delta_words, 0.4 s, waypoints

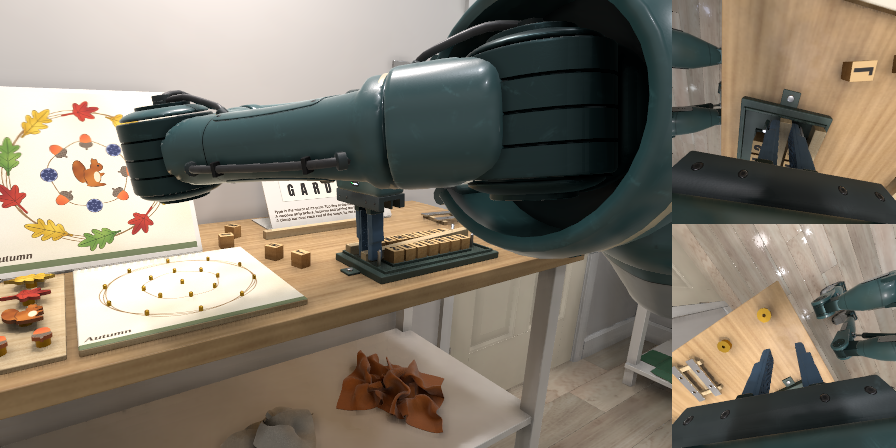R 381 142 776, 0 100 1, 23 1 -97, 32. L 57 204 643, 6 100 0, -52 3 85, 14. Base. Camera 234, 0 25 97, 100 -2 0

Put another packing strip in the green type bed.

R right 0 tipaway 0 L right 2 down 2 tipleft 3 close 14 B500500500
